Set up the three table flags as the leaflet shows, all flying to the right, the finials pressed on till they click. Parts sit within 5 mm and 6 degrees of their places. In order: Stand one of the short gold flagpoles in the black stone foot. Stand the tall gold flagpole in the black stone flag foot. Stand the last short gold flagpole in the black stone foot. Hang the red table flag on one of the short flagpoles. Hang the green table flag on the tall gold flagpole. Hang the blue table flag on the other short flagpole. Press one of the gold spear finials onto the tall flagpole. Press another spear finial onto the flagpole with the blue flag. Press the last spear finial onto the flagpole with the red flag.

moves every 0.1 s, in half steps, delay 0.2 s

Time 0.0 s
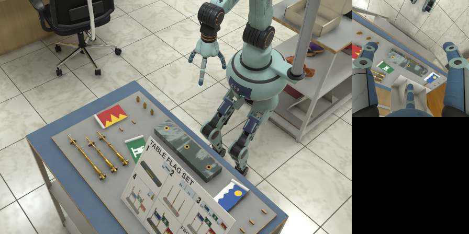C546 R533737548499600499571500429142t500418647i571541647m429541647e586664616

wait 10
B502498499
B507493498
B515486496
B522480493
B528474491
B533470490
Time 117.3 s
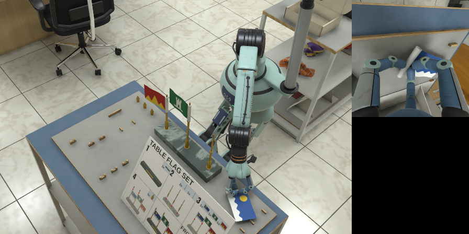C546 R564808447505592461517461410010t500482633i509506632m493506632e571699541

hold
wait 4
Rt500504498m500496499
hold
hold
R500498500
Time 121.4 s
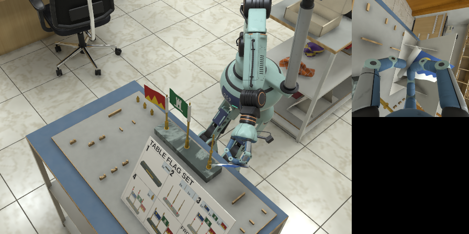C546 R558759453466545418425434495007t500482633i506505630m494505631e578674568

R469422531450560483500
R472424537450558485500
R470432545448558487500
R467440550447560489500
R463454550447560489500
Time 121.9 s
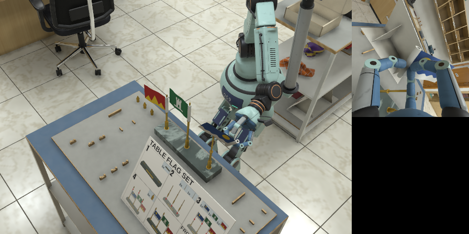C546 R548738464428518433432461562007t500482633i506505630m494505631e583671572

R461468548445560491500
R466490538453550495500
R474510525466538499500
R485518514480522500500
R494516503
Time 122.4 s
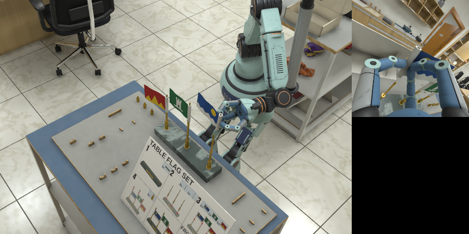C546 R539733475407503464464497593007t500482633i506505630m494505631e585676563

R498508500
R500504500500500502500
hold
R500500498
hold
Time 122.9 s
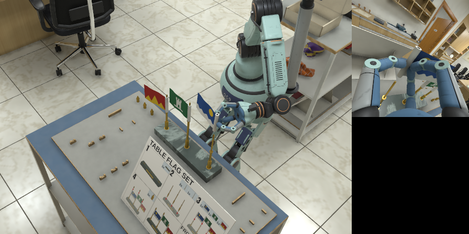C546 R538736476406502467467500594007t500482633i506505630m494505631e585678560

hold
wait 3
R510512501500496498500t500508496i496496497m505495496
R516524502500492498500t500507496i497497498m504496497
R508524503t500506496
R494520501i498498498
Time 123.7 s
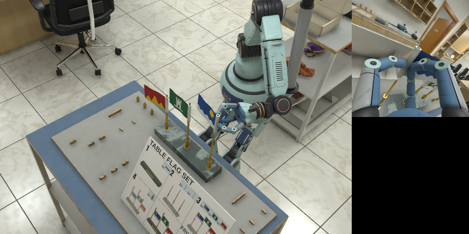C546 R540739476407502464464500593007t500482634i506505630m494505631e586678560

R488518501m503497498
R488516501i498498499
R492512501t500505497
R498508500i499498499m502497498
R502514500
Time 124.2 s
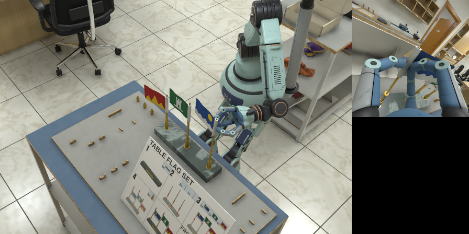C546 R538743476407502464464500593007t500482634i507505631m494505631e585679558

R504520500
R504514500
hold
hold
hold
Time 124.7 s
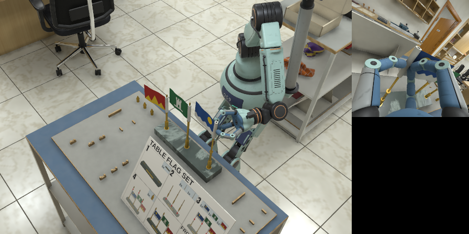C546 R538746476407503464464500593007t500482634i507505631m494505631e585681556

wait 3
R500514500
R500532500
R498554498
R498570496500498500500
R500570496
